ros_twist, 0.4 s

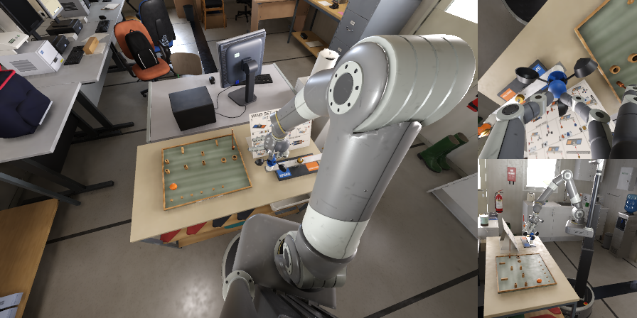R 509 118 229, 16 -4 -99, 21 98 -1, 11, tips 0 -19 175, 30 122 159, 0 15 178, -30 125 157. Base. Camera 7 174 925, 52 14 -85, 25 -97 0

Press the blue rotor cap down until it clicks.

twist: {linear: {x: 0.000, y: 0.001, z: -0.039}, angular: {x: 0.00, y: 0.00, z: 0.00}}
gripper: {position: 0.000}
thumb: {thumb_x: 0.000, thumb_y: 0.011, thumb_z: 0.000}
index: {index_x: 0.000, index_y: 0.000, index_z: 0.000}
middle: {middle_x: 0.000, middle_y: -0.009, middle_z: 0.000}
ring: {ring_x: 0.000, ring_y: 0.000, ring_z: 0.000}
cmd_vel: {linear: {x: 0.000, y: 0.000}, angular: {z: 0.000}}
